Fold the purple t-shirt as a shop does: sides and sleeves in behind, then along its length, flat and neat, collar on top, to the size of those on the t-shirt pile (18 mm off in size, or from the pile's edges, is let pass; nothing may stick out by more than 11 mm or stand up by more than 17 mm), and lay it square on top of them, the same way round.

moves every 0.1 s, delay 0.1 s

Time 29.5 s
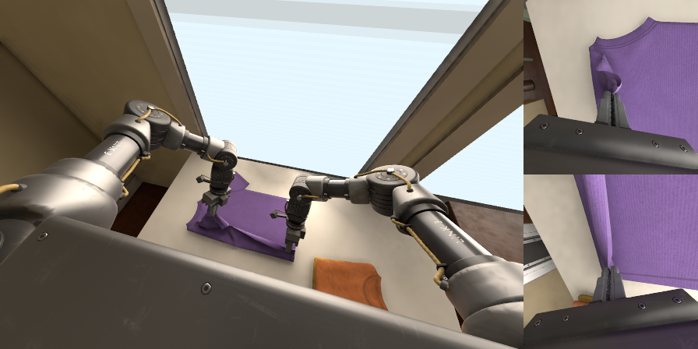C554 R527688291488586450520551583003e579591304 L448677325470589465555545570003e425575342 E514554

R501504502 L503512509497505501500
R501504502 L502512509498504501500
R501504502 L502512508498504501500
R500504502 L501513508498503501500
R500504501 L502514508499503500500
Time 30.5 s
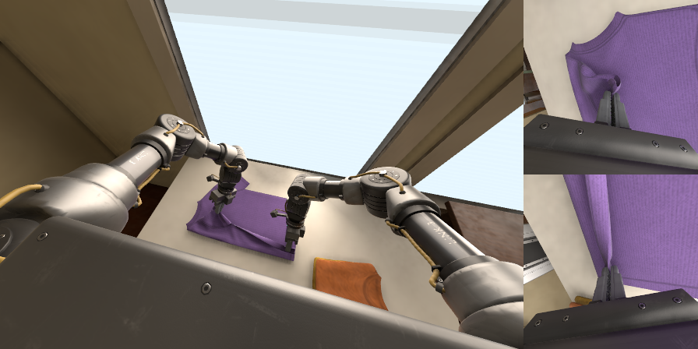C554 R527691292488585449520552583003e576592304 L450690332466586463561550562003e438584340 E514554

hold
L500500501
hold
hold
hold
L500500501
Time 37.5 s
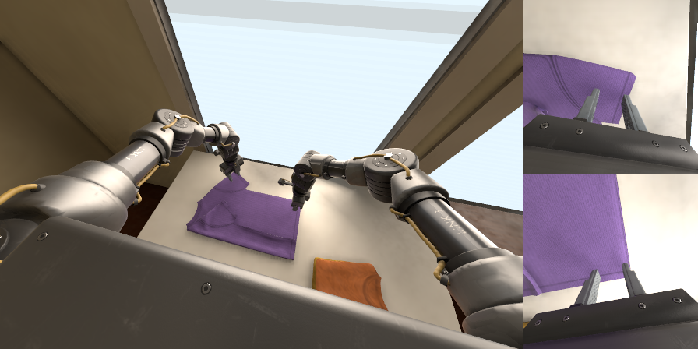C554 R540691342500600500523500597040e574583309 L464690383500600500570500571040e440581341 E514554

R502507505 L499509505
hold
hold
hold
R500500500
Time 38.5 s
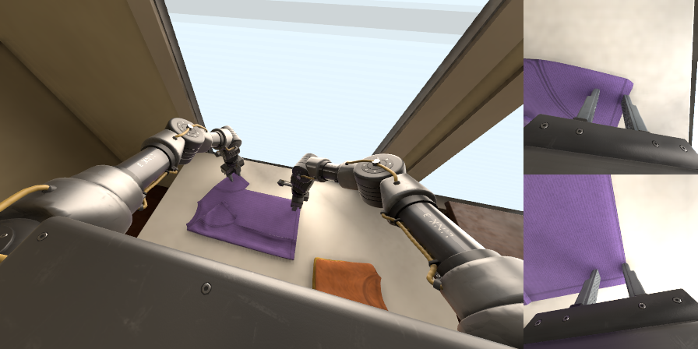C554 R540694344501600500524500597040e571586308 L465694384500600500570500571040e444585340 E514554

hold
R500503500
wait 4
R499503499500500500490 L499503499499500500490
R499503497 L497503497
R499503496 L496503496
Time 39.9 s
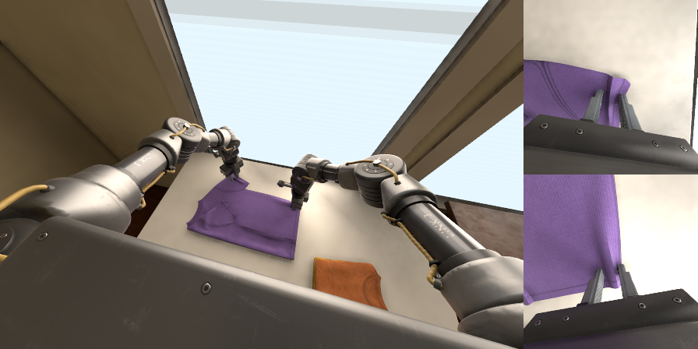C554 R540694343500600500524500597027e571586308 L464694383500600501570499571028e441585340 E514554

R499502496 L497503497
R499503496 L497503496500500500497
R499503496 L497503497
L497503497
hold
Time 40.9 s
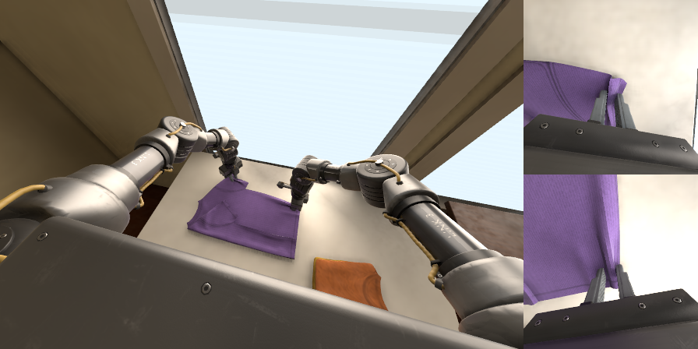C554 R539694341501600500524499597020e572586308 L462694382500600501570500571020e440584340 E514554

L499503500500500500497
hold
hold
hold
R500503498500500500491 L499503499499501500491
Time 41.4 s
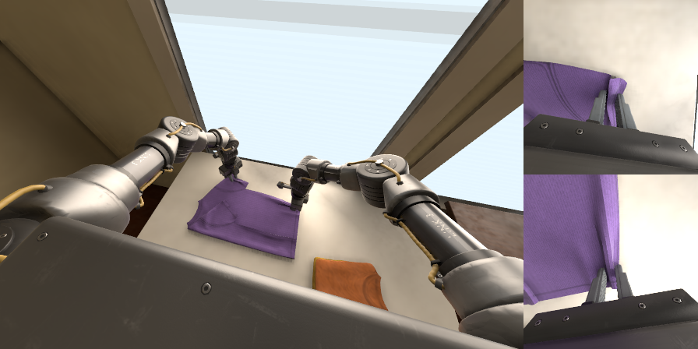C554 R539694341500600500524500597017e573586308 L462694382500600501570499571018e439584340 E514554

R500503496500500500491 L497503497499501500491
R500503495 L496503496499500500495
R499503495 L495503496
hold
L497503498
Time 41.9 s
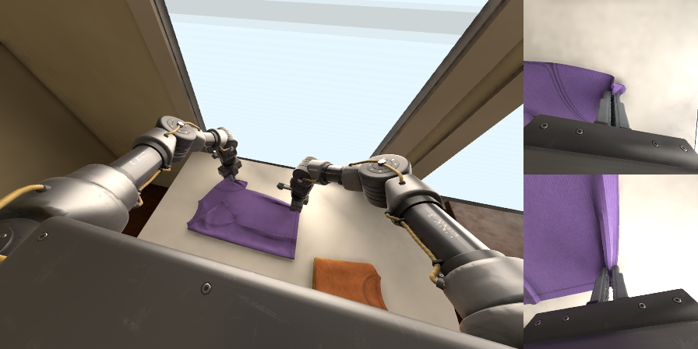C554 R539694340500600501524499597008e574586308 L461694381500600500570500571003e437584341 E514554

hold
L499503499500500501490
L499503499
hold
L499502498
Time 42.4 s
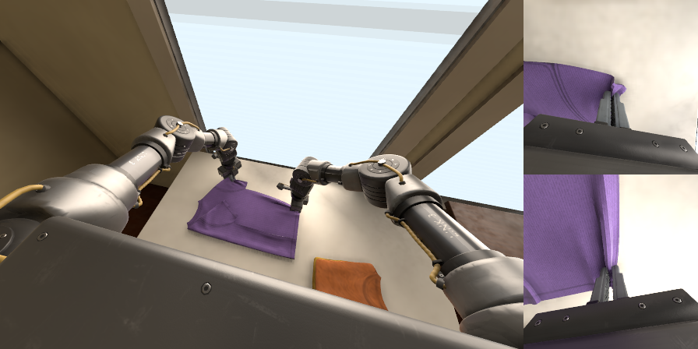C554 R539694340500600501524499597008e574586308 L461694381500600501570500571003e437584341 E514554

R500502499499500500500 L499495497
R500500499 L498488496499500500500
R500500498499499501500 L498482495499499499500
R500499498 L498481493500498500500
R500497498500500500495 L499482492500498500500
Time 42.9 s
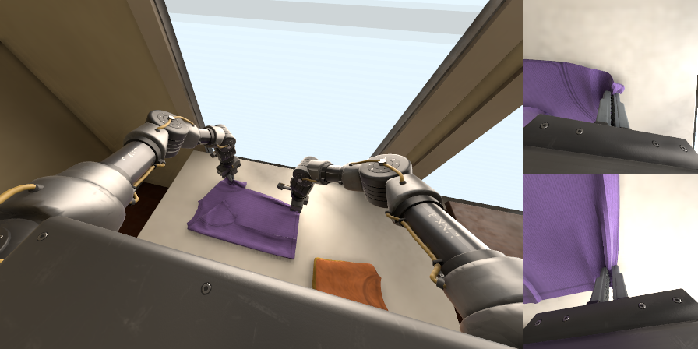C554 R539694339500600499523501597008e574585307 L461689379500600500569500572003e432578342 E514554

R500495498 L499484491500497500500
R500494498 L498484491500496500500
R500495498501500500500 L498485489500496500500
R499495497 L497485489500495500500
R499495496502500500500 L498486489500495499500
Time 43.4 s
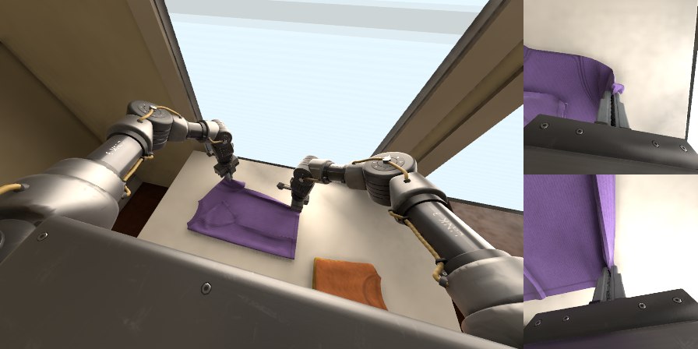C554 R539692338500600501524499597003e576584308 L460681374500600501565500576003e424573342 E514554

R499495496502500499500 L498487489500494499500
R499496496503500499500 L497487489501494500500
R499496497503500499500 L497487488501493500500
R499496497503500499500 L497488488502493500500
R499496496504500499500 L497489487502492500500
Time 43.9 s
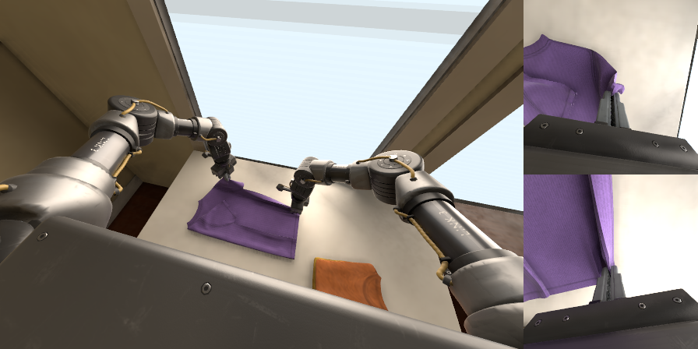C554 R538690336501600505524495597003e579582308 L459675369500600502557498582003e416569342 E514554

R499496496504500499500 L498489487502492499500
R499496495505500499500 L498488486502492499500
R499496496505500499500 L497489486503492499500
R499497495505500499500 L496489485504492500500
R499497495505500499500 L496490485504491500500e487494497
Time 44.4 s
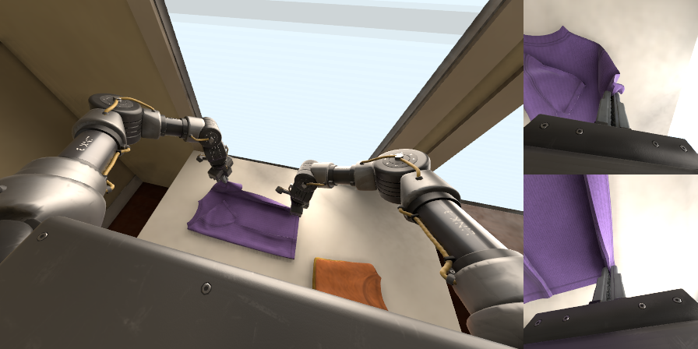C554 R538688334503599512523487596003e581581308 L457670362500600507546493589003e409567340 E514554

R499497495505500499500 L497490485504491499500e488494497
R499497495506500499500 L496491484504490499500e489495497
R499497495506500498500 L496491482504490499500
R499497494506500498500 L496492482504491500500
R499497494506500498500 L496494482504491499500
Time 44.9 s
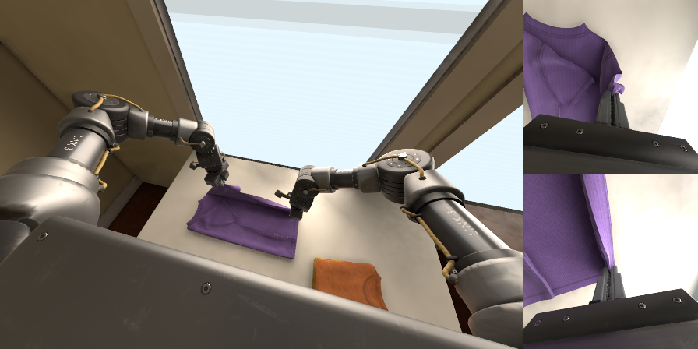C554 R537686332505598521523478595003e582581308 L455665355500599514531487594003e403565338 E514554

R499498494506500499500 L496496482504491499500
R499500494506500499500 L495499481505490499500
R498501494506500499500 L495501481505490500500
R498501494506500498500 L496504481505491500500
R498501494506500498500 L496506482505491500500
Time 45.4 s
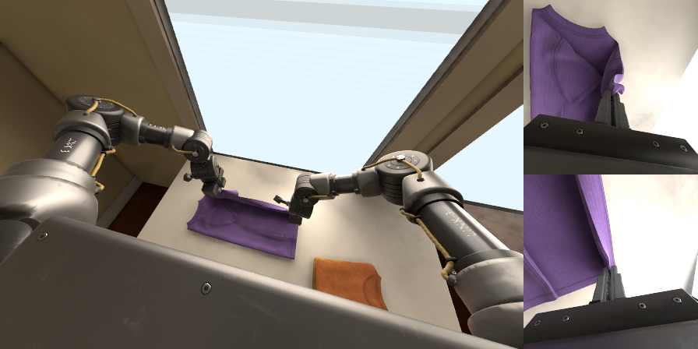C554 R536686329507595531522468592003e582583308 L453665346498598522517479596003e401567337 E514554

R499502495506500498500 L496508482505491499500
R499502495506500499500 L495508483506491499500
R499502495505500499500 L496508484506491499500
R499502495505500499500 L496509484506491500500
R499503495505500498500 L497509486505491500500
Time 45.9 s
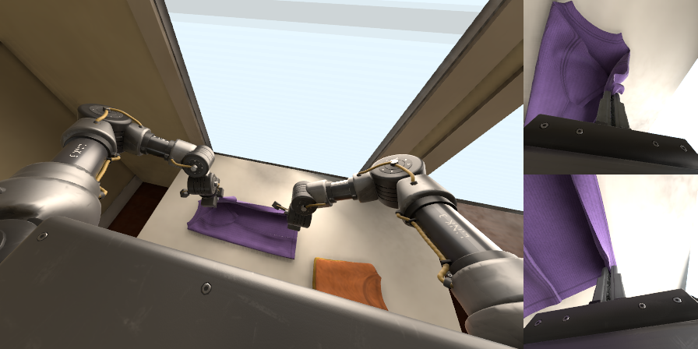C554 R536687327509592539522460589003e580585307 L451669338496595530502470595003e403573336 E514554

R499503495505500498500 L496510486505492500500
R499503496505500499500 L497509487505492499500
R499503496505500499500 L497510486505492499500
R499503496504500499500 L497510487505493499500e518512501
R499503496504500499500 L497511488505493500500e523511504
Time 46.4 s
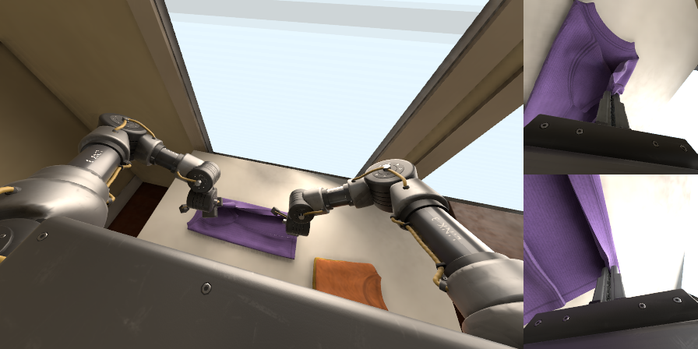C554 R535688325511588546521453586003e578589306 L450673332492593537489463592003e409580337 E514554

R500503497504500499500 L497511488505494500500e528508506
R500503496503500499500 L497512489505494500500e528511504
R499503496502500499500 L497512489504494500500e528511503
R499503497502500499500e501509495 L497512490503494500500e527510503
L498508493e521505502
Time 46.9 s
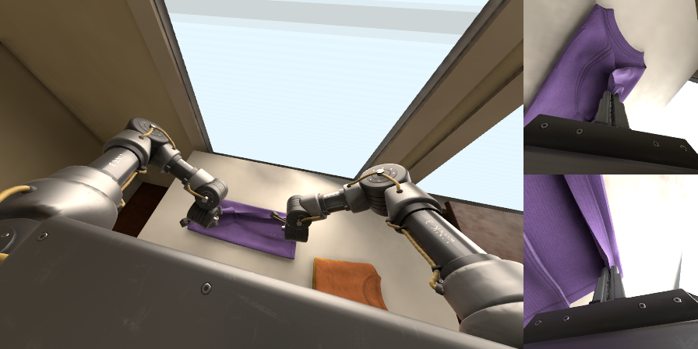C554 R535690323512586550520449584003e576592304 L448679327489590542480456588003e421584338 E514554

L499503497501499500500e510502501
Le502500500
hold
R500500499
hold
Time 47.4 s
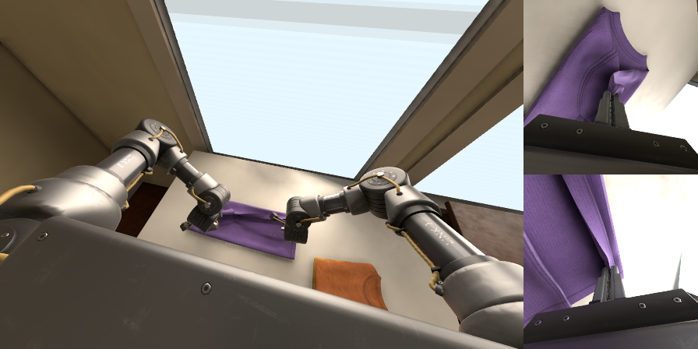C554 R535690323512586550520448583003e577593304 L448680326489590543480456587003e424585338 E514554

hold
hold
R500501500 L499505497501499500500
R500501500501500500500 L498510494501498499500
R500502500 L498514492502497499500
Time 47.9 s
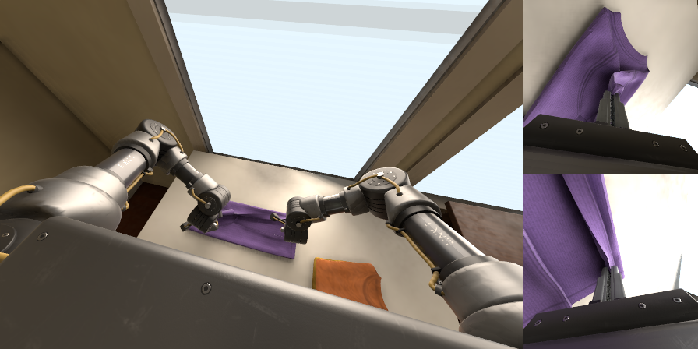C554 R535690323512585550520448583003e577593303 L448681325488589543479455587003e424587338 E514554

L498514492502497499500
R500502500 L498514492502497500500
R500502499501500500500 L498514493
R500502499 L498514493501498500500
L498513493501498499500
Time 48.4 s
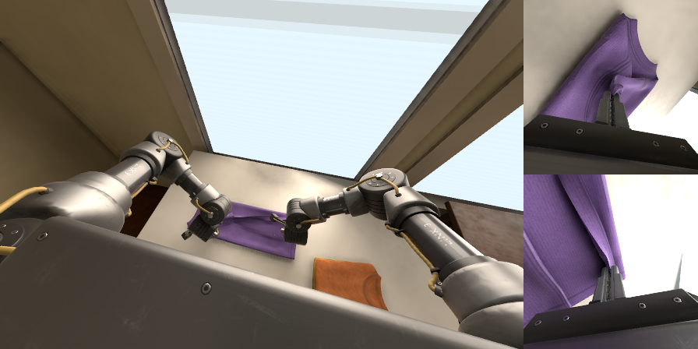C554 R535691323512585551520447583003e577594303 L447688322487588545475453585003e426594334 E514554

R499501500 L498509494501498499500e503507496
Le504503499
hold
hold
hold
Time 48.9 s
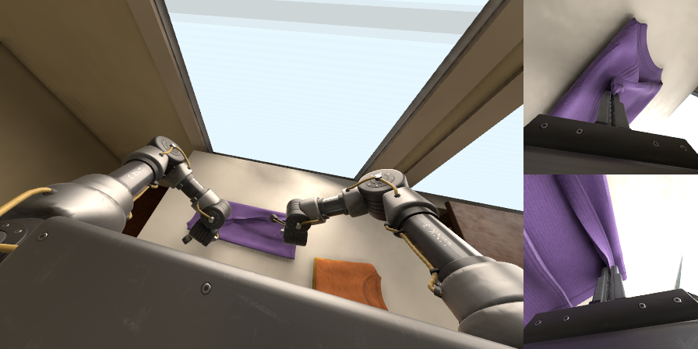C554 R535691323512585552520447582003e576594303 L446690320487588546473453584003e426596334 E514554

L500500500
R501499500499500501521 L500500500498500500521
R501499500496500501500 L500499500496500499500e484491501
R501498500493500502500 L500498499494500499500e475489501
R499498499491500502500 L500498499493500498500
R499498498491500502500 L501499498493500498500e475490500
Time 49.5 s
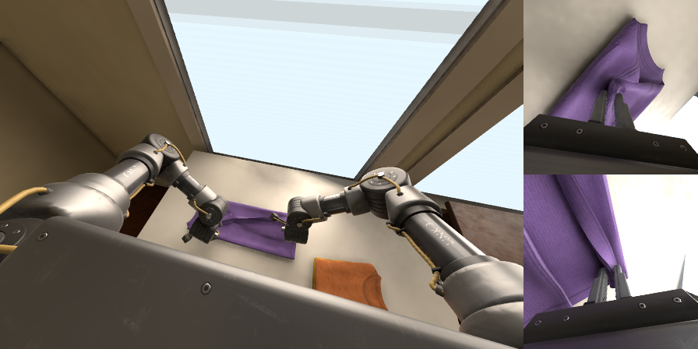C554 R535691323511588547521452585024e578592304 L446690320487590541473457586024e420592334 E514554

R499499497491500502500 L501499498493500498500
R500499497490500502500 L502499496492500498500e474495496
R499500496489500503500 L502499497490500497500e472493494
R499500495488500503500 L502500495489500496500
R498501495488500503500 L502501495489500496500
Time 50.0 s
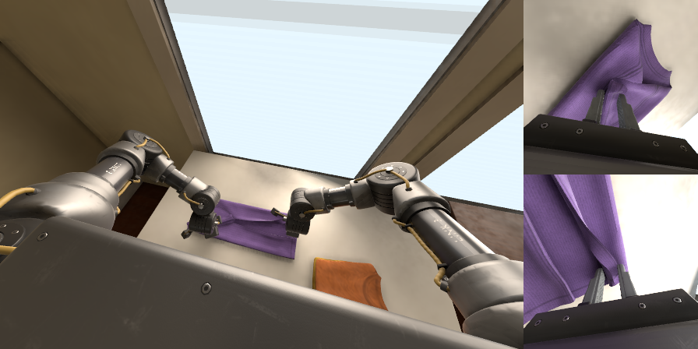C554 R534691321508595532522467592024e581589305 L447690319491595528471470591024e408589332 E514554

R499501494487500503500 L502501494489500496500
R499501493487500504500 L503501493489500497500
R499501493488500503500 L503500492490500497500
R498501492490500503500 L503500492492500497500
R497501492491500502500 L503501491494500498500
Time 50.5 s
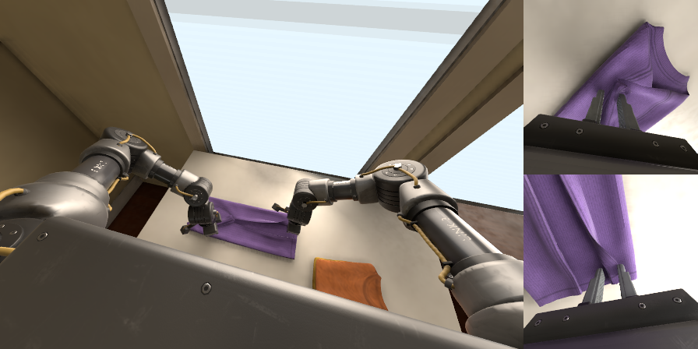C554 R534691318503599512523487596024e583587305 L448690316496599512470488595024e403586331 E514554

R497500491492500502500 L502501490495500499500
R498501491493500502500 L503501488496500499500
R499501490493500502500 L504501487496500499500
R499501490493500502500 L504501487496500499500
R498500491494500501500 L504500488496500499500
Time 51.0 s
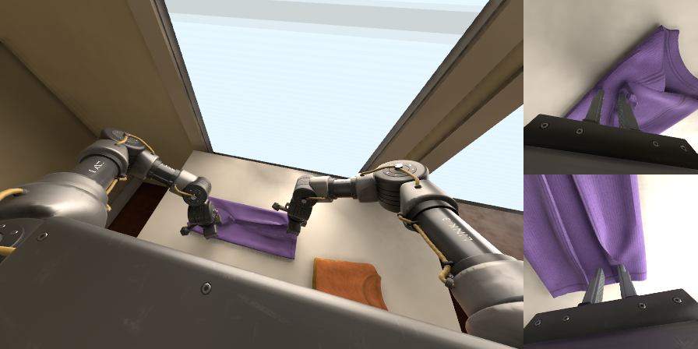C554 R533692314500600500523500597024e583588305 L450691311498600504470496595024e403587331 E514554

R498499492495500501500 L503499489496500499500
R497498493496500501500 L503498489
R498495494 L503496490
R499492494 L503493492e504498503
R500489495 L502490494e504495504
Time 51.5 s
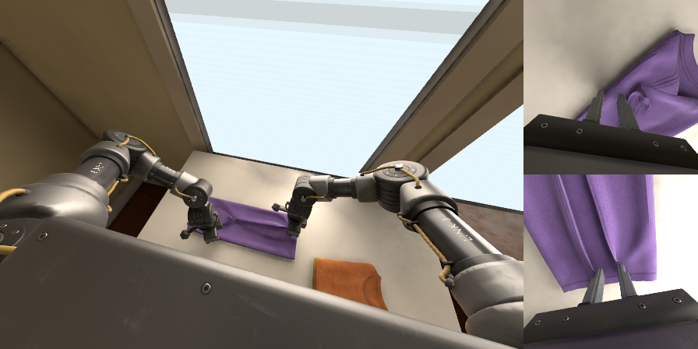C554 R532690311498600493523507597024e583587305 L451690306499600500470500595024e404587331 E514554

R500487495502500499500 L501488495e503493505
R499484496503500499500 L501486497e502492505
R499482496504500499500 L501483498e502490506
R499479498503500499500 L501479499e502487507
R499477498503500499500 L501477499e503485508
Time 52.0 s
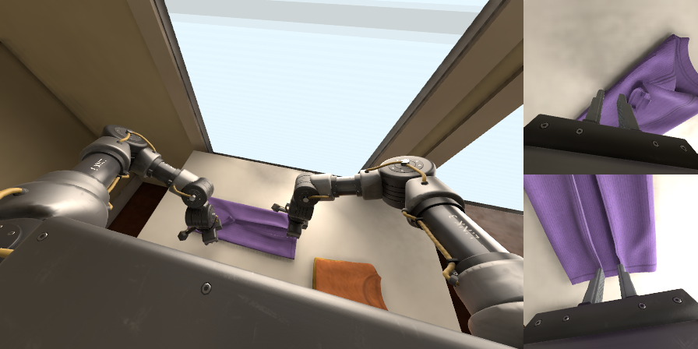C554 R532683309499600498523503597024e585583307 L452683304500600500470500595024e405583334 E514554

R499479498502500499500 L501480499e503487507
R500488499 L500489499500500500500e502493504
R500496500501500500500
R500500500
hold
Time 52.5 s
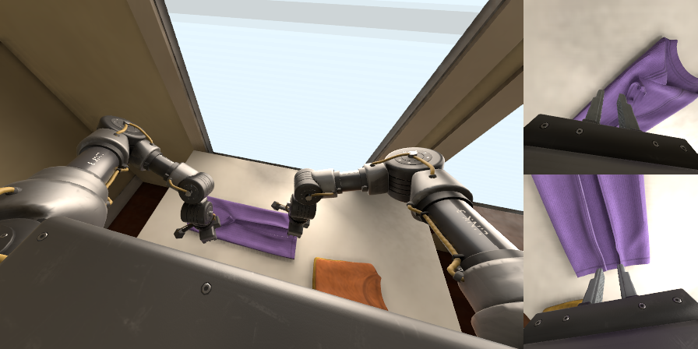C554 R531677308500600500524500597024e586580308 L452677304500600500470500595024e406580335 E514554

hold
L500500505499500500512
L499501511
L497502517498500499500
L496504519498500499500
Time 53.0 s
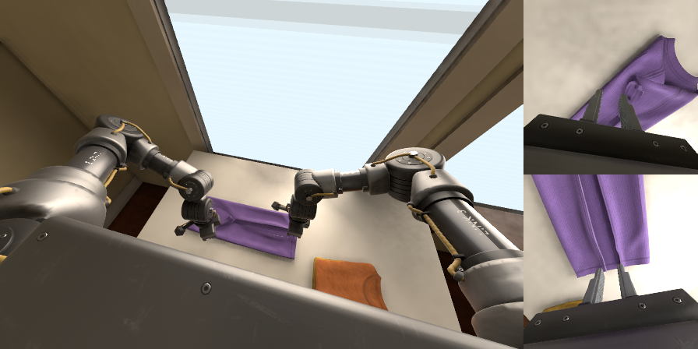C554 R531677308500600501524499597024e585580308 L451677307500600499470501595036e403579335 E514554

L495506521498500499500
L496507522498500499500
L496509522497500499500
L495510522
L495512521498500499500
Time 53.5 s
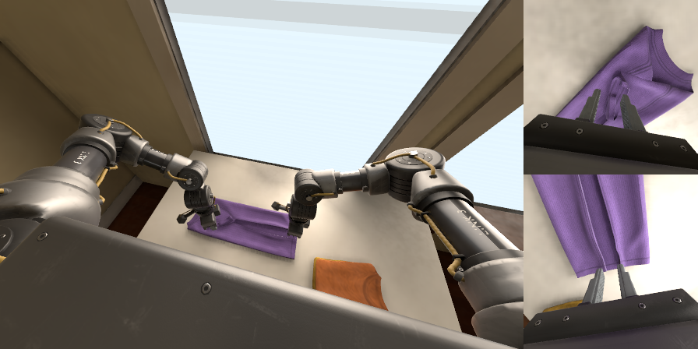C554 R531677308500600501524499597024e586580308 L449681317501600494470506595036e398577333 E514554

L495512519
L496512517
L496511513500500500500
L498507508
hold
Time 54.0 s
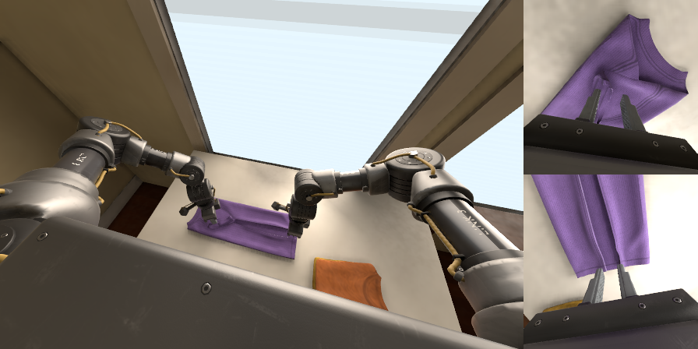C554 R532677308500600501524499597024e586580308 L447686324502600493470507595036e398578332 E514554

hold
L500500500
hold
L500503500
L501508501502500501500
L501512501503500501500
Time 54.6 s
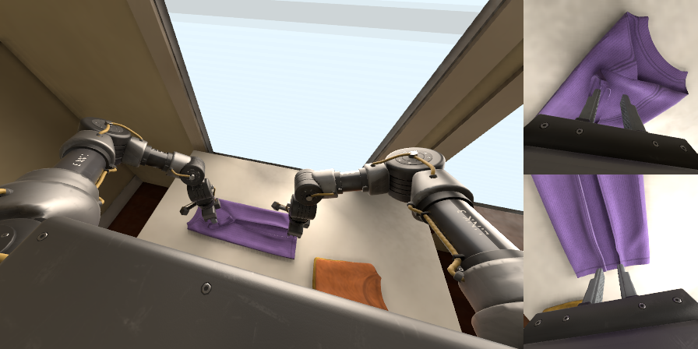C554 R532677308500600501524499597024e586580308 L447688325502600494470506595036e398579332 E514554

L501514500
L500511500
L500508500
L500504500
L500502500
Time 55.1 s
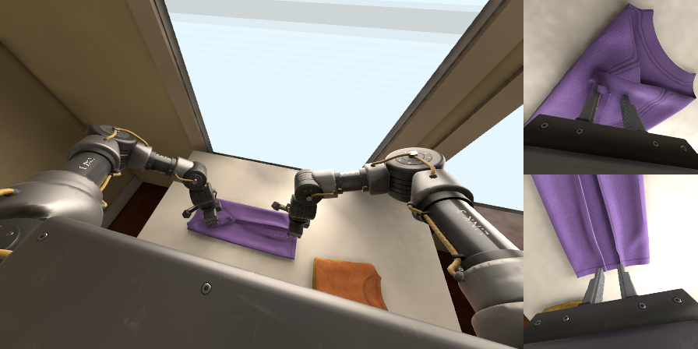C554 R532677308500600501524499597024e586580308 L447692325501600496470504595036e399582331 E514554

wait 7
L500501499500499500512
L501500497
L501500495
hold
L501501498
